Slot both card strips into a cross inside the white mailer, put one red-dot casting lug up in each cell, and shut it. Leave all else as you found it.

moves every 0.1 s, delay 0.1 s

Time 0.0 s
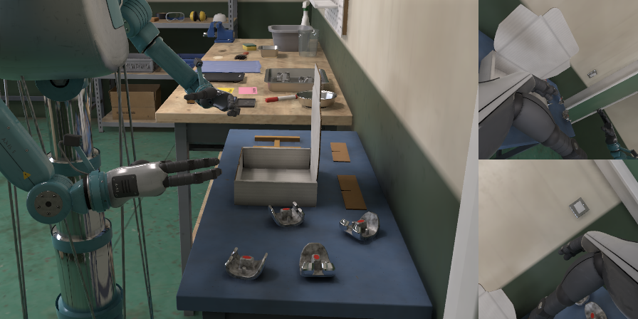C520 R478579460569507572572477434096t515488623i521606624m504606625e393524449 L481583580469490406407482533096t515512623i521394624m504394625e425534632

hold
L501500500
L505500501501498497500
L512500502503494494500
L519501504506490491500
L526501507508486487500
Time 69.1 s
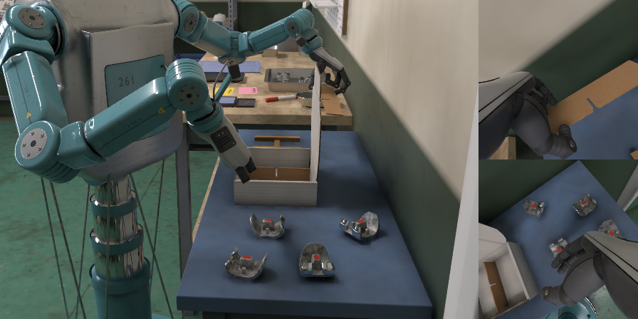C520 R499590500511549586546574452034t515521624i521570625m504569625e416579476 L563585639488598485401488502025t516481607i516426608m506456563e493565689

R502503508t500502500i499500500m500501500 L486455530490504507500
R500501502500500500500t500504500i500498500m500499500 L484459521490508505500
Rt500500501i500502501m500501501 L481464509491513503500
L479471495491518500500e498492505
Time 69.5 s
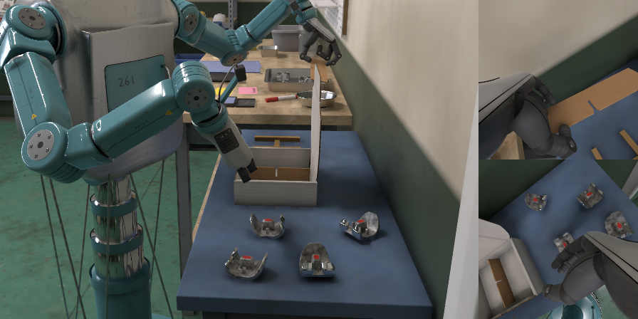C520 R500590502511548587544576452029t515524624i521568625m504569625e417580477 L556568647478594473403482515025t516481607i516426608m506456563e493564689

L476478481491522498500e497495504
Ri500501500 L474486468491526496500e500502499
L473493457490530493500e501509495
L473498450490532491500
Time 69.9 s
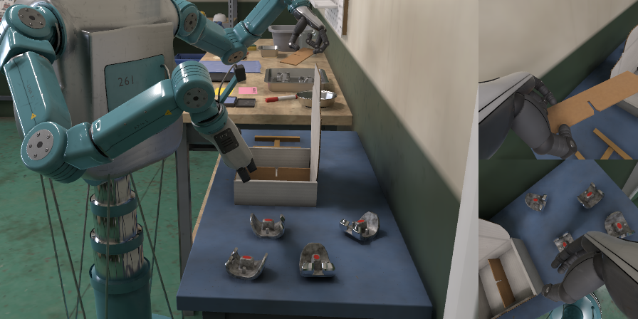C520 R500590502511549587545576452031t515523625i521570626m504570626e417580477 L545561635474592470415493552025t516481607i516426608m506456563e492564689

L472500447490532491500
L472501446491532492500
L473502445491532492500
L475503445490530492500
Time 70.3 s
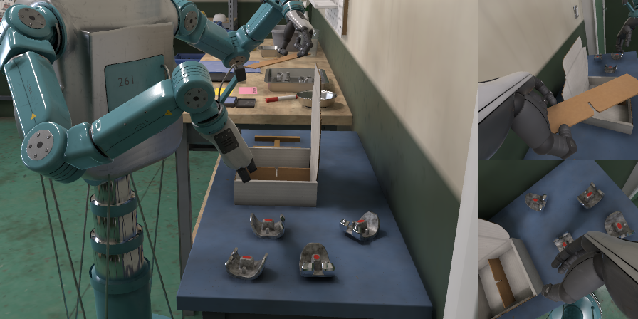C520 R500590502511549587545576452032t515523625i521570626m504570626e417580477 L533561612472592472448510585025t516481607i516426608m506456563e496565687

L476506445490527492500
L478509445490521491500
L481513444491515491500
L484517444491508491500
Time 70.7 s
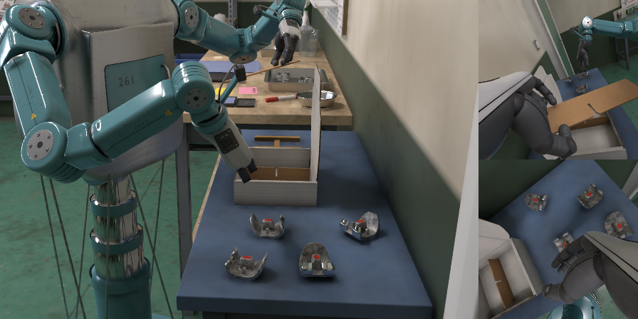C520 R500590502511549587545576452032t515523625i521570626m504570626e417580477 L523565589474592470480525595025t516481607i516426608m506456563e504562682

L487521445491502491500
L490525446491495491500
L493529447491490491500e501538470
L494531447490486491500e492549463
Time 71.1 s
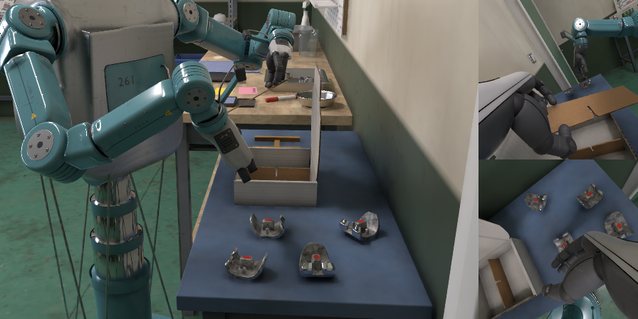C520 R500590502511549587545576452032t515523625i521570626m504570626e417580477 L519575567487590459480538590025t516481607i516426608m506456563e508571672

L495531447490484491500e482556457
L496531448490483491500e470559452
L496531450490483491500
L496529453491483492500
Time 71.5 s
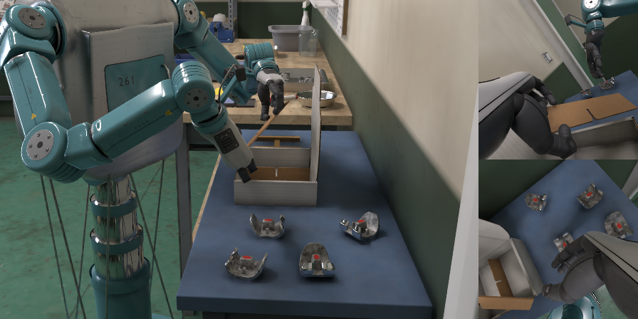C520 R500590502511549587545576452032t515523625i521570626m504570626e417580477 L518588545508584446466553578025t516481607i516426608m506456563e497594653

L496526458492485492500
L496522464494488493500
L497518472495491495500
L497512481497494496500
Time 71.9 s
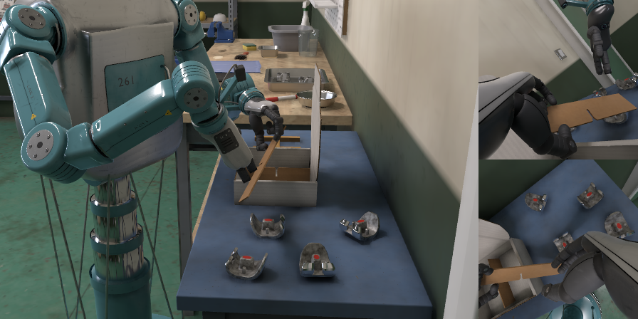C520 R500590502511549587545576452032t515523625i521570626m504570626e417580477 L517597530525577442458563565025t516481607i516426608m506456563e478606637

L498505491498497498500
hold
hold
R508511499505492493500 L501500501494511510500
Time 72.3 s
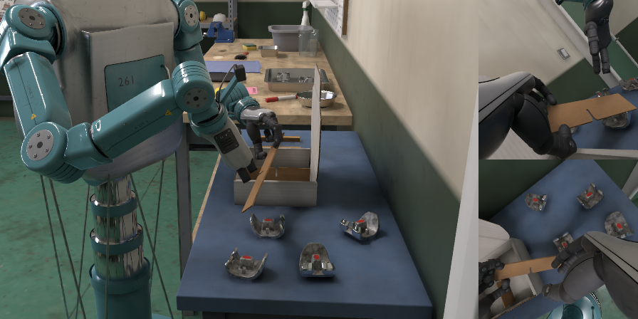C520 R500590502511549587545576452032t515523625i521570626m504570626e417580477 L517598527528576441457565563025t516481607i516426608m506456563e475607635

R515522500509485486500 L502500502488521519500
R515526507509486486500 L506499504490516516500
R511521515506490490500 L504499503495507508500
R504515518504494494500
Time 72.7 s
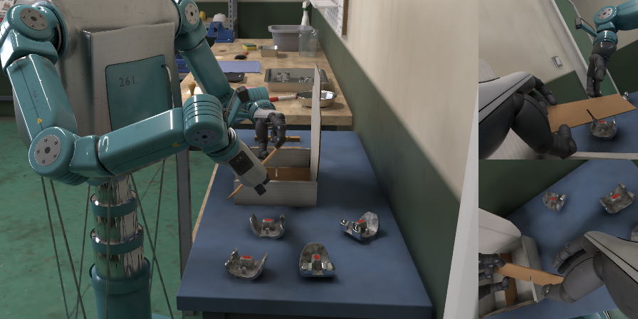C520 R505599505501537593565570471032t515523625i521570626m504570626e419584482 L517598528500571429458564564025t516481607i516426608m506456563e490600645

R501510517
R500505512
L501500500
hold
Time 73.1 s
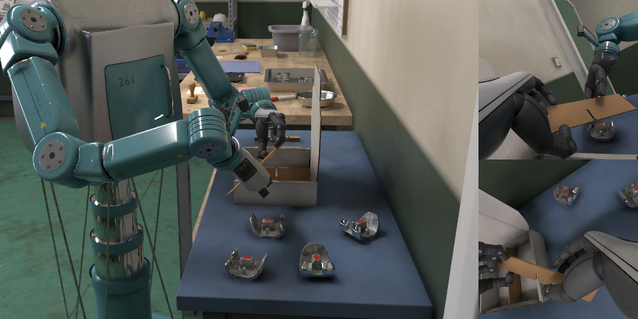C520 R505602510500536593567569474032t515523625i521570626m504570626e419586485 L517598528500571429458564564025t516481607i516426608m506456563e491600645

hold
Rt500507500i500494500m500495500
hold
Rt500507500i500493500m500494500
Rt500506500i500493500m500494500
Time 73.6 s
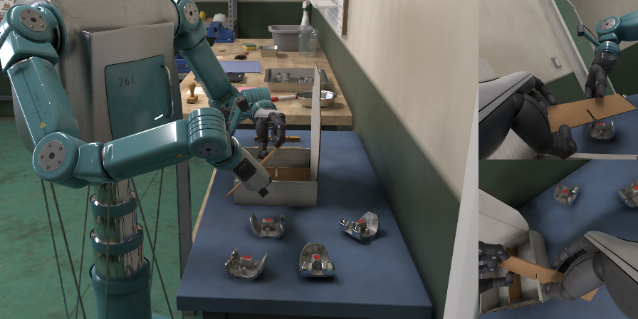C520 R505602510500536593567569474021t515529625i521565626m504565626e419586484 L517598528500571429458564564026t516481607i516426608m506456563e491600645

Rt500506500i500493500m500494500
Rt500506499i500493499m500494499
Rt500506499i500493499m500494499
Rt500506500i500494500m500495500
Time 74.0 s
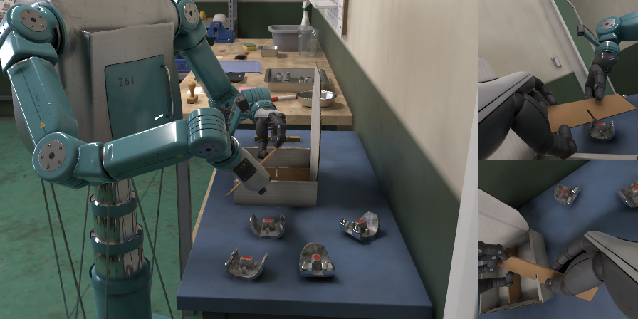C520 R505602510500536593567569473006t515536625i521556625m504558625e419586484 L517598528500571429458564564026t516481607i516426608m506456563e491600645

Rt500504500i500495500m500496500
Rt500499500i500500499m500496501
Rt500505498i500496498m500500499
Rt501512496i499493497m500499498
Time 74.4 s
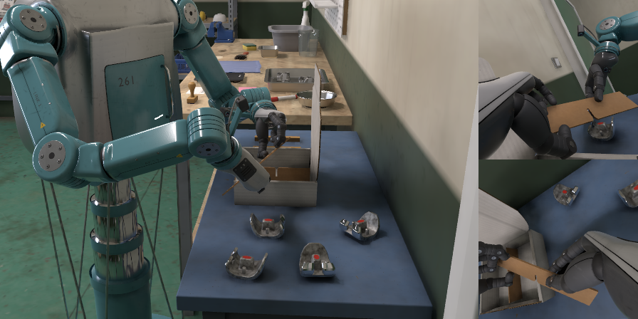C520 R505602510500536593567570473001t515537625i521554626m504553626e419586484 L517598528500571429458564564026t516481607i516426608m506456563e491600645

Rt501517494i499489497m500497498
Rt501517494i499488496m500496498
hold
Rm500496498 Lt500494499i501505499
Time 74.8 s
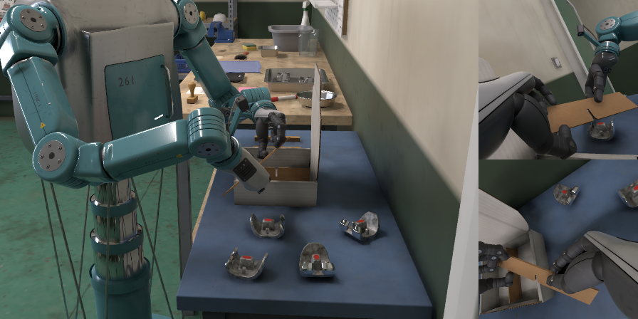C520 R505602510500536593567570473000t515540624i522553626m504553625e419586484 L517598528500571429458564564026t516482607i516426608m506456563e491600645

Lt500499500i500501500
Lt499501500i500499500
Lt499502500i500498500
Lt499503501i500497500
Lt500503502i500497500
